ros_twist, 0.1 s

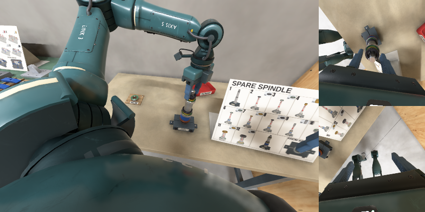R 387 -155 275, 0 0 -100, 0 -100 0, 110. L 420 211 228, 0 1 -100, 100 -7 0, 50. Base. Head 46 46. Camera 85 58 509, 48 50 -72, 72 -69 0

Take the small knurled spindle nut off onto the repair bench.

right_twist: {linear: {x: 0.000, y: 0.000, z: 0.000}, angular: {x: 0.00, y: 0.00, z: 0.00}}
right_gripper: {position: 0.110}
left_twist: {linear: {x: -0.007, y: -0.006, z: -0.001}, angular: {x: 0.01, y: 0.00, z: -1.97}}
left_gripper: {position: 0.050}
cmd_vel: {linear: {x: 0.000, y: 0.000}, angular: {z: 0.00}}
head: {pan: 0.00, tilt: 0.00}
